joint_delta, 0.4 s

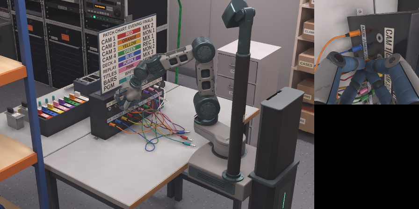R joints 14 -57 -2 121 28 33 70, 597 116 1028, 54 -4 -84, 54 -75 38, 7, tips 0 -16 156, 10 0 154, 0 10 154, -14 0 155. Torso joints 577. Base. Camera -863 1605 2016, 58 -69 -43, -77 -64 0

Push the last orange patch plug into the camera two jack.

R499504505493498500498493t500507497i493500496m500492496r511500494 B500500500
